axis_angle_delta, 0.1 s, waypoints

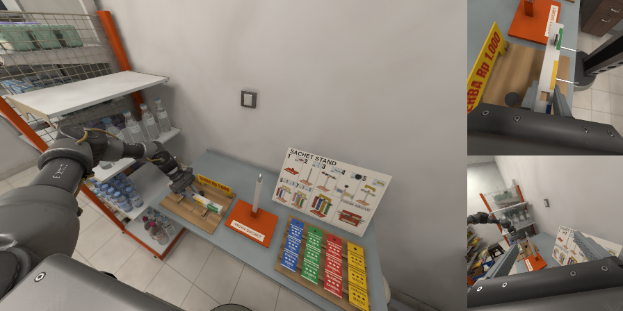R 428 -403 447, 61 79 -7, 79 -61 -3, 110. L 503 338 99, -13 -60 -79, -98 19 1, 28. Base. Head 17 40. Camera 131 26 740, 73 23 -64, 30 -95 0

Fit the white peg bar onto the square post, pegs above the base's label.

right position: 0.0 0.0 0.0
left position: 0.3 -5.1 6.9; rotation: -0.18 -0.37 0.91 1.3; gripper: 0.0
base: 0.1 0.0 0.0
